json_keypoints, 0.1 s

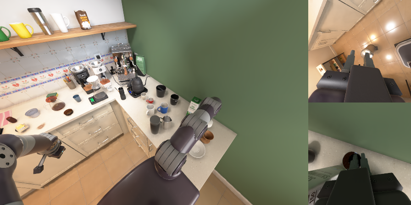R 180 -832 100, 33 -48 -81, -87 -49 -7, 11. L 508 252 218, 32 32 -89, -64 -62 -46, 30. Base. Head -40 46. Camera 3 -56 844, 53 -44 -72, -64 -77 0
{"right": {"points": [139.9, -774.3, 197.8, 193.3, -824.2, 101.4, 166.4, -839.5, 99.4]}, "left": {"points": [469.6, 213.9, 324.4, 492.4, 236.7, 206.1, 524.4, 268.1, 229.0]}, "base": [0.0, 0.0, 0.000], "head": [-0.699, 0.804]}

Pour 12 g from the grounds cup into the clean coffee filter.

{"right": {"points": [127.9, -753.1, 242.2, 174.0, -806.8, 144.7, 156.6, -816.6, 144.0]}, "left": {"points": [469.2, 214.6, 324.4, 492.1, 237.3, 206.1, 524.1, 268.6, 229.0]}}
